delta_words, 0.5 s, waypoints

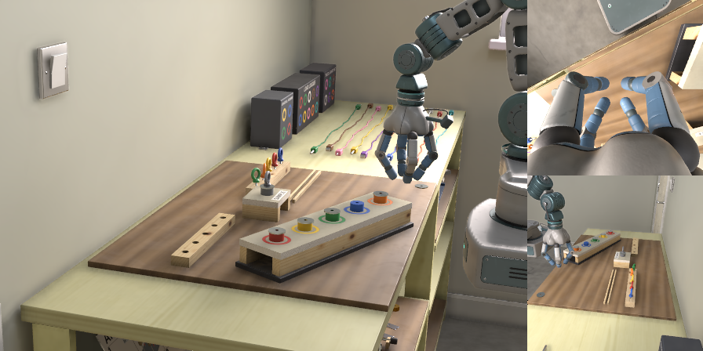R 336 526 1860, 0 100 -1, -100 0 -5, 34, tips 0 -27 158, 27 0 158, 0 27 157, -26 0 157. Base. Camera 614, 1 28 96, 100 -3 0

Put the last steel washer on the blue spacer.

R right 69 down 34 away 143 tipaway 0 open 1t500500500i500500500m500500500r500500500
